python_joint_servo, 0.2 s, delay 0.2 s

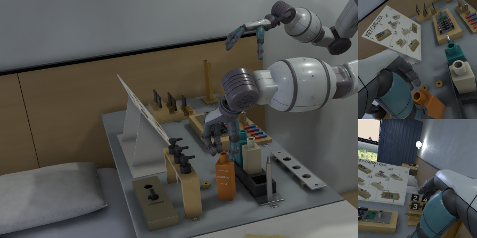R joints 22 38 -19 131 24 -61 47, 612 -135 272, 37 40 -84, 92 0 40, 119, tips 21 -14 152, 30 130 154, 6 130 154. L joints 55 45 -14 50 77 -85 -72, 743 605 152, -1 0 -100, -59 80 1, 46, tips 21 -25 153, 30 -91 154, 6 -91 154. Torso joints 556. Camera 758 1831 737, 8 -93 -36, -99 -5 -10
right.servo_j([0.378, 0.659, -0.327, 2.291, 0.410, -1.057, 0.815])
right.gripper.move(0.119)
right.move_thumb(0.021, -0.014, 0.152)
right.move_index(0.030, 0.130, 0.154)
right.move_middle(0.006, 0.130, 0.154)
left.servo_j([0.958, 0.789, -0.249, 0.876, 1.336, -1.485, -1.255])
left.gripper.move(0.046)
left.move_thumb(0.021, -0.025, 0.153)
left.move_index(0.030, -0.091, 0.154)
left.move_middle(0.006, -0.091, 0.154)
torso.move(0.556)

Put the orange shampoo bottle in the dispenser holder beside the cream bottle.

right.move_middle(0.006, 0.130, 0.155)
left.servo_j([0.953, 0.783, -0.249, 0.861, 1.334, -1.475, -1.269])
left.move_index(0.030, -0.091, 0.155)
